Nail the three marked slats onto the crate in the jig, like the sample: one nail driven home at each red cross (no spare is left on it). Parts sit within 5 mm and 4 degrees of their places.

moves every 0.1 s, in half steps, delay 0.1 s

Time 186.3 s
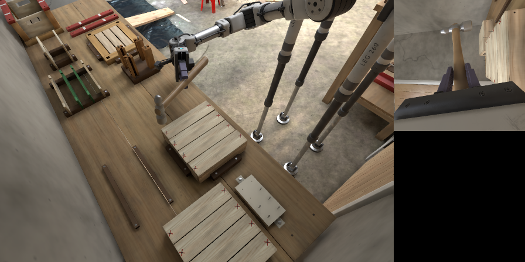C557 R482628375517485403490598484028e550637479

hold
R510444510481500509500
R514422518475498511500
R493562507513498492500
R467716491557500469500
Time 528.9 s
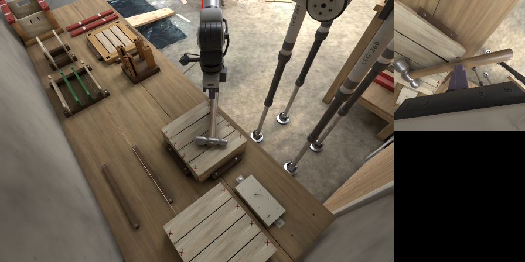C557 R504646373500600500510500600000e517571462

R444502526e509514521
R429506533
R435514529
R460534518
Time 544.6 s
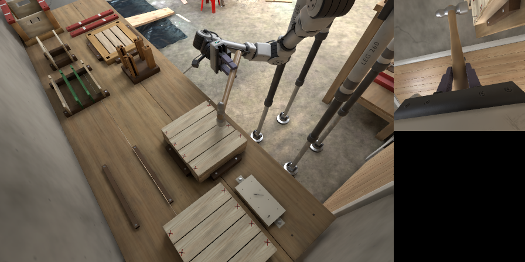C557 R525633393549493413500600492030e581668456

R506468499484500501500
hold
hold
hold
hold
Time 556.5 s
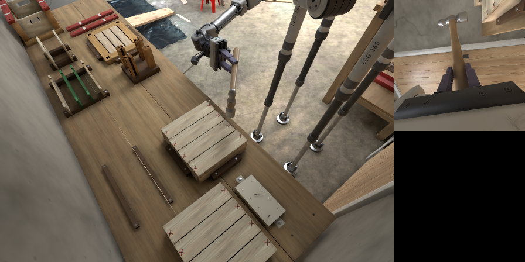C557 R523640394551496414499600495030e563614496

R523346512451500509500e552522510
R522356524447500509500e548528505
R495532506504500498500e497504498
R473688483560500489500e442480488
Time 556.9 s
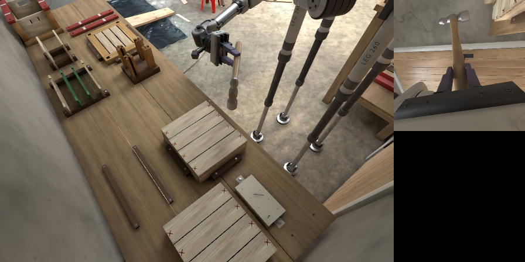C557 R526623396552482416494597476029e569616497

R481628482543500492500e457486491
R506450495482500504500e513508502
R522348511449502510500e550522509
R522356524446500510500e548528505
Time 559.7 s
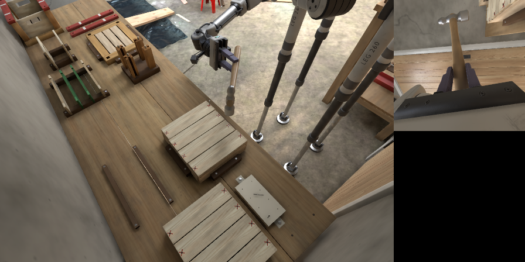C557 R524630393551488415496599484029e566616496

hold
R502496501
hold
R502488504493500500500
R508444513478496504500
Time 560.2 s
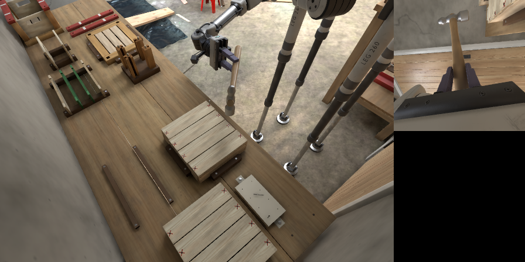C557 R525630393552488415496599483029e566616496

R513428519472494505500
R493560503517496497500
R470700483567498489500
R477630484545500493500
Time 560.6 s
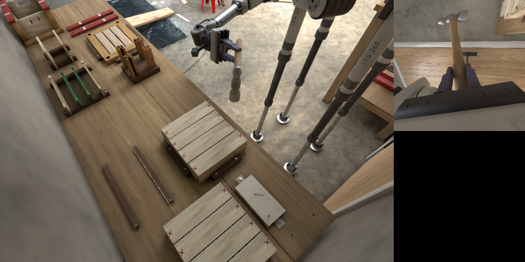C557 R526626395554485417495598479029e566617496

R506448495479500505500
R525344510449502510500
R526352521447500509500
R495530506504500498500e494494501
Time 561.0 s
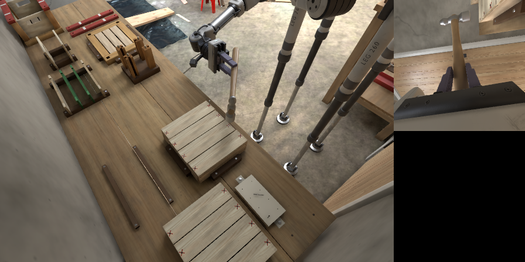C557 R525630393554490417496599485030e565617496

R471690486560500489500e437468489
R478628482542500493500e454478492
R506448495482500504500e513508502
R525344510450502508500e552520513
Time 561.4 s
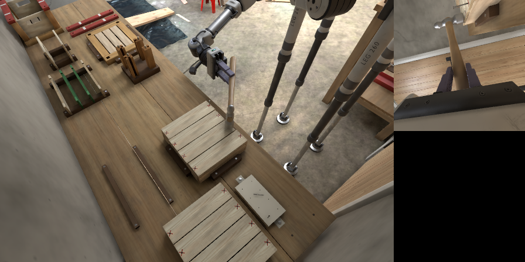C557 R522645393554499416499600499030e559615495

R525354523447500509500e550530506
R496532505504500498500e500508497
R470690483560500489500e437478484
R478630482543500492500e455484490
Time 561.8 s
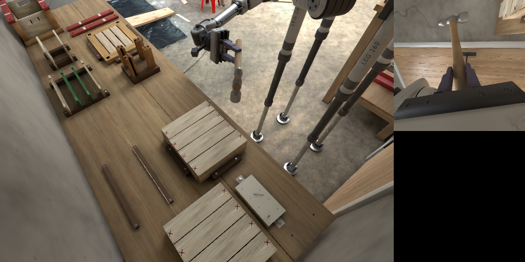C557 R525626395554485417495598479029e566617496

R505458494485500504500e509506501
R516396499468502507500e533510509
R512420504472500505500e524512505
R503466502484498501500e513518499
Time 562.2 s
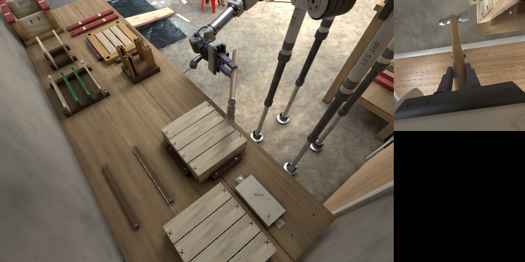C557 R524633392554493416496599489029e563615496

Re506510499
hold
hold
hold
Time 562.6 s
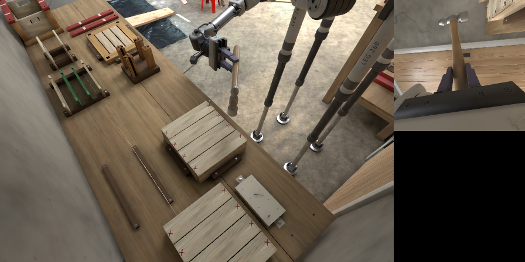C557 R525629393554489417496599484029e564616496

R496496505496502499500
R493494513
R490490525494502501500
R487488532494504501500
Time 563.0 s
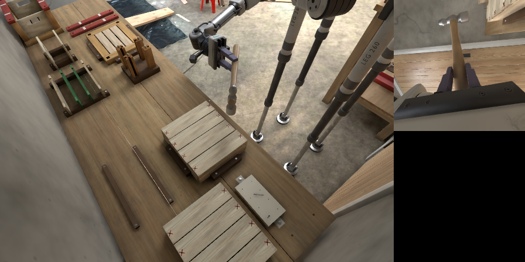C557 R524629394554489416496599484029e564616496

R481486540496506499500
R477486545496506499500
R478484548496504499500
R477484550496506499500
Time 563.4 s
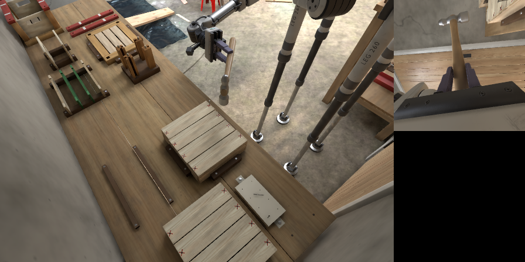C557 R520627403551489414496599484029e567614497

R477482550496506499500
R478484548494506501500
R481486543494504501500
R483488537494504501500
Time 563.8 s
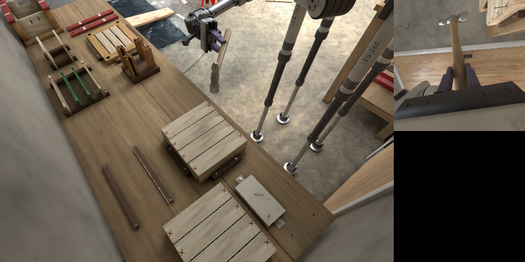C557 R515624413547488413495599484029e569612499

R487490528
R493492517496502499500
R497496508
hold
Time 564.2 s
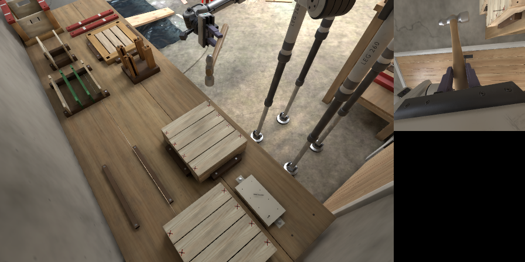C557 R512623418545488412496599484029e570611499

hold
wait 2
R501478498488500503500
R500478493
R497560483515500496500e484492498
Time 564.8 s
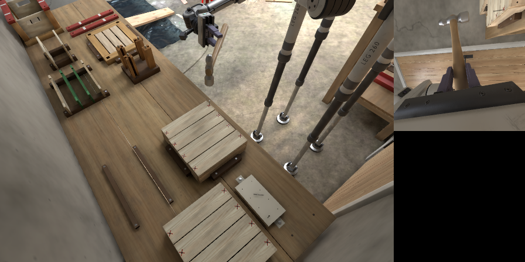C557 R512622418546487412495598483029e570611499

R492642477544500487500e466482495
R495586486526500491500e481494496
R500468500485500504500e510510500
R504414508471500509500e521504505
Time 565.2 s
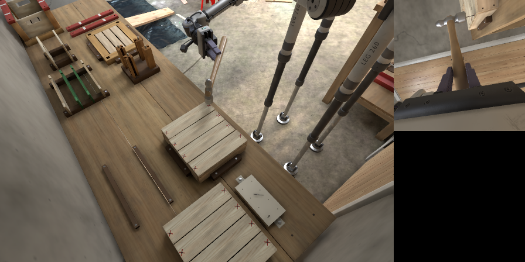C557 R511637414545498411500600498029e566610498

R506418512470500508500e522510504
R503454507480500503500e510512500
R500482503e507508500
Re501508498
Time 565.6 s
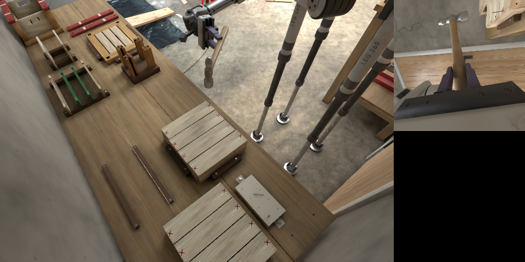C557 R512623416545488412496599484029e569610499

hold
hold
R503470507488500503500
R505466511486500505500
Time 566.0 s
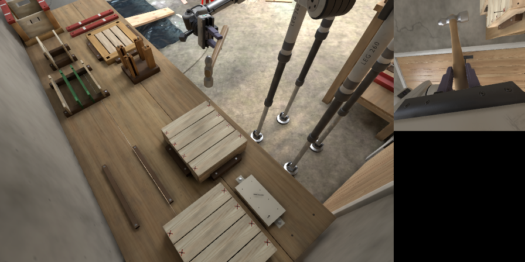C557 R512623416545487412496599484029e569610499

R498560496517500497500
R491656479549500486500
R493596483529498491500
R501460498484498506500
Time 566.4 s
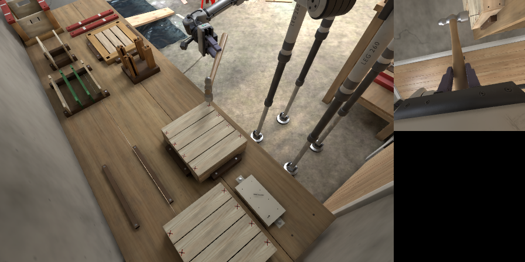C557 R511638414545501411500600502030e567610499

R507384515463502510500
R510390520461500509500e525504506
R500524503502500497500
R492642484545500488500
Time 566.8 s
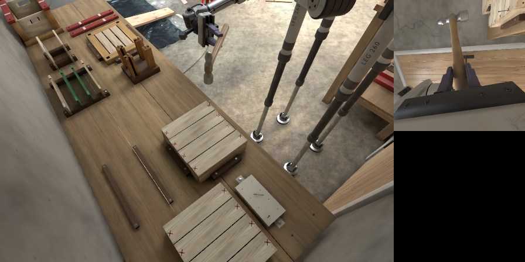C557 R513621417546486412495598481029e570611499

R493596485530500492500
R501464498485500504500
R505412506473500507500
R507420510471500509500
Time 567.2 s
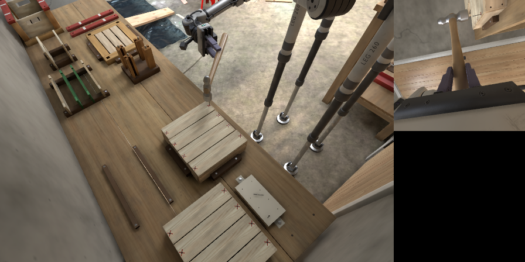C557 R512631415545495411498600494029e567611499

R503458507482500504500
hold
hold
R500496500494500501500
hold
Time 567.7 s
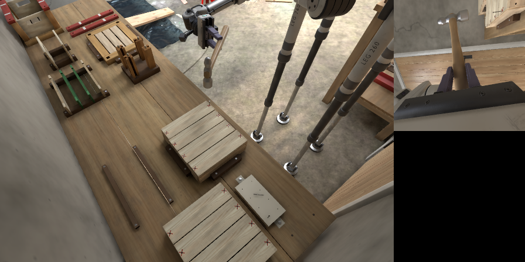C557 R512624416546489412495599485029e569612499

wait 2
R510452507479498505500e506498502
R513436512474496506500e506488505
R500558497515496496500e478478499
R480692480561498484500
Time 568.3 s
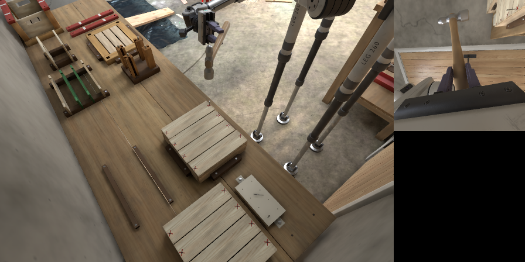C557 R513616417547482414493597476029e570610499

R484622481539500491500
R504450495481500506500
R517356510453502513500
R519364521452500512500
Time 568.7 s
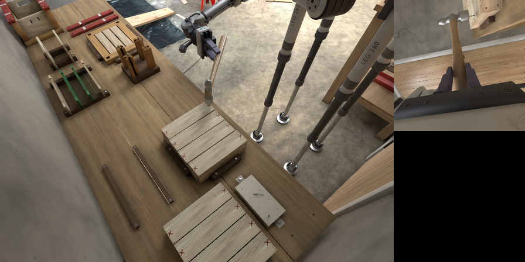C557 R511633414547497412498600495030e565609498

R496532505504500498500e497496500
R479678485555500485500e453480491
R486620482538500488500e466488493
R504458495485500504500e510504503
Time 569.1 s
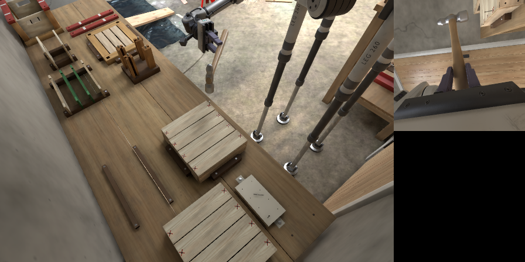C557 R511635415547498412499600497029e565608498

R512400501469502509500e529506508
R509422504473500507500e519510504
R502466504483500503500e508514499
Re501508498
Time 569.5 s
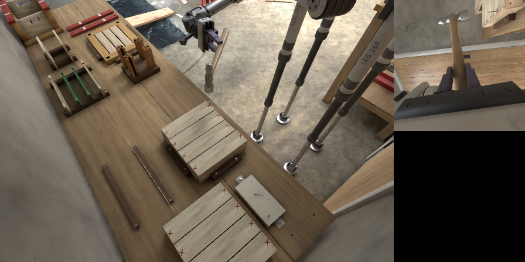C557 R512625415547490412496599486029e567608499

Re501506498
Re501508498
hold
hold
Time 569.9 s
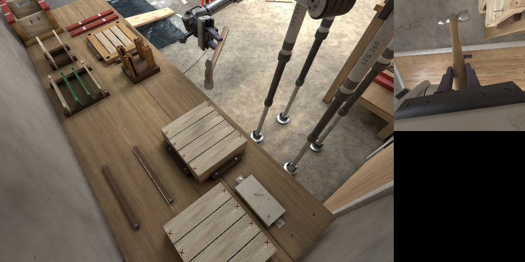C557 R512624415547489412495599485029e567608499

R511444508475498504500
R517424514466496505500
R496556502512498497500
R472702485563500484500e448488487
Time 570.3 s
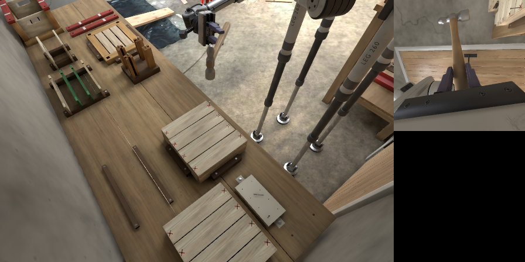C557 R514616416548480415494596474029e569610499

R478632482543500489500e461486492
R505448494482500504500e512500504
R525344510451502514500e545506513
R525354523448500514500e543516509
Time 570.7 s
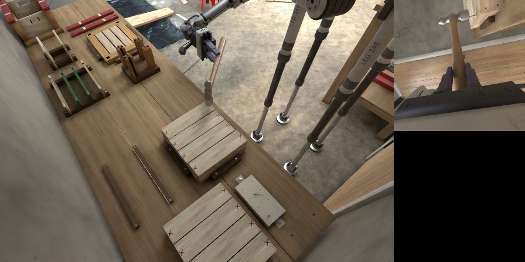C557 R511634414548495412499600494030e564609498

R495532506504500498500e495510496
R472692485559500483500e447496484
R480630483541500488500e463492490
R506448495484500506500e510504503
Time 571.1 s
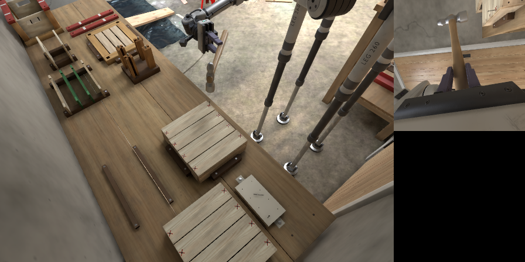C557 R511635415548496412499600495029e564610498

R523344509452500515500e543510512
R525354520448500514500e540520506
R496534505502500497500
R471694486559500483500
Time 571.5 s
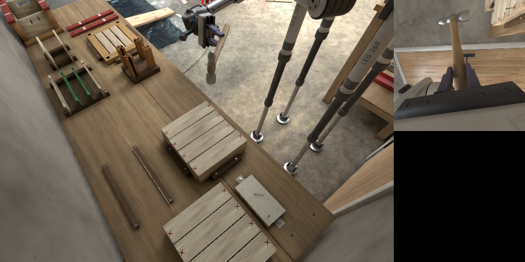C557 R514618416549482414493597476029e569610499

R480632483541500488500
R503458492486500505500
R516396499469502509500e525492510
R512420504473500507500e515496506
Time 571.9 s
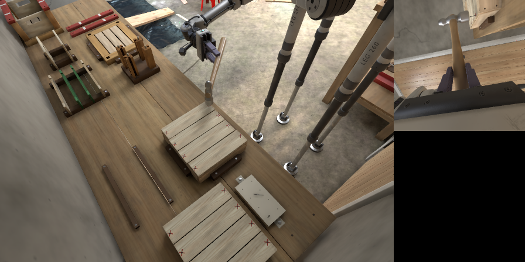C557 R511635413548495412499600494029e564611498

R503468502484500501500e507506500
R500488500e506508499
Re501506498
hold
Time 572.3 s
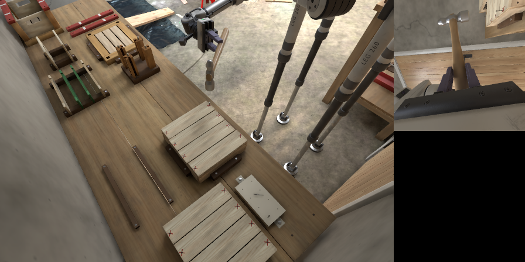C557 R512625414548488413496599484029e566610498

hold
R483506468497502500500
R465516435502502501500
R454524410504504501500
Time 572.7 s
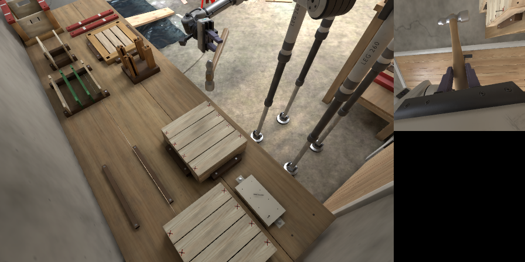C557 R511625412547488413496599484029e565610498

R450526405506504502500
R448524401506506502500
R450528405505506504500
R466542424505504514500
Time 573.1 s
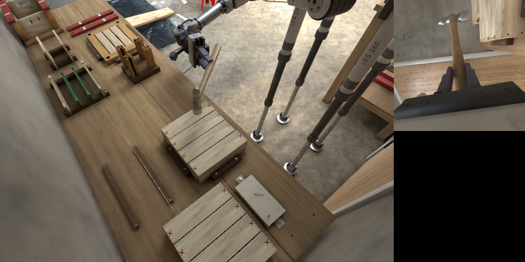C557 R502631393545495411495600492029e551613492

R483554448507502525500
R497546473507500535500
R505528489505498538500
R508510499504494540500
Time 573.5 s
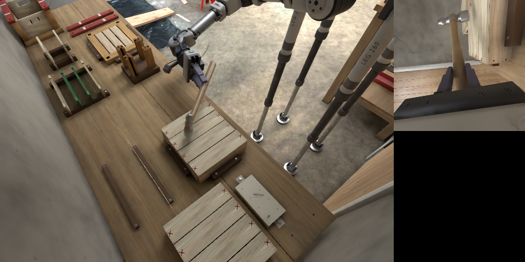C557 R497641381543508410481598500029e544615486

R507504500505492538500
R504502501506492539500e497468508
R503502500504494540500
R502502501502490538500
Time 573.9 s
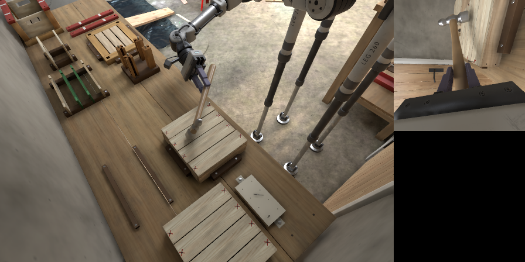C557 R498643381542526413455589504029e543610488

R498504503501488536500
R492508504504488535500
R491510506503488537500
R489510505503486537500
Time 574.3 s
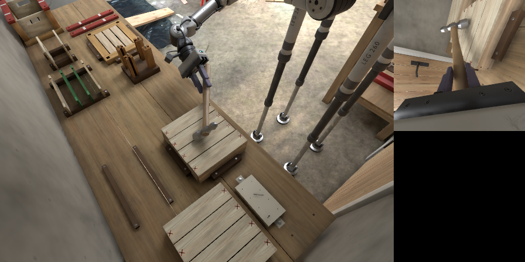C557 R498644381540538417433574502029e543606488

R488512506506488536500
R488512506506488536500
R486512505504488535500
R484514506503488537500
